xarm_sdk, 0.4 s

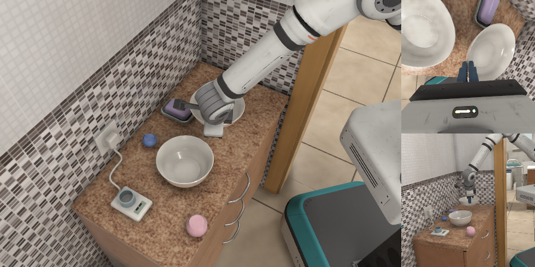R 252 541 136, 40 -14 -91, 86 -30 42, 4. Camera -324 724 902, 58 -14 -80, -24 -97 0
arm.set_servo_cartesian([252.4, 541.4, 136.4, 155.1, 0.0, 70.6])
arm.set_gripper_position(28)

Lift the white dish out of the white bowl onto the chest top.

arm.set_servo_cartesian([318.1, 473.6, 127.1, 154.6, 0.2, 70.5])
arm.set_gripper_position(4)
